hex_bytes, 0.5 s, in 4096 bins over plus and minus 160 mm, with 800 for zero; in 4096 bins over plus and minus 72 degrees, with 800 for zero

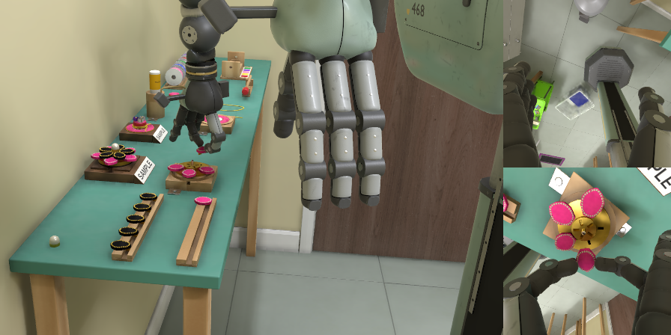R -77 422 1086, 4 100 2, -57 0 82, 18, tips 0 -20 129, 23 90 139, 0 16 130, -23 90 139. L 57 177 462, 0 100 0, -24 0 97, 126, tips 0 76 145, 23 -74 147, 0 -74 147, -23 -74 147. Base. Camera 488, 2 39 92, 100 -4 0

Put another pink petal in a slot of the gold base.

7CD8538D37FC7F66FCF9D800800800800800800800800800800800800800800800800800800000800800800800800800800800800800800800800800800
